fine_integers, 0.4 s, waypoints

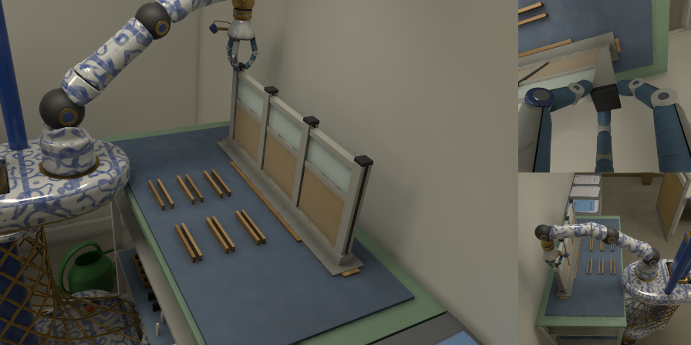R 626 111 320, 0 -1 -100, 70 71 0, 33, tips 0 -26 146, 21 12 146, -21 12 146. Base. Camera -50 -1237 818, 44 74 -51, 88 -46 9
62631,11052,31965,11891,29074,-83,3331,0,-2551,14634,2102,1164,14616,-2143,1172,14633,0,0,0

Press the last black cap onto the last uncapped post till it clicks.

62648,11009,31828,11887,29065,-51,3990,0,-2840,14650,2341,1328,14648,-2422,1336,14671,1,14,0
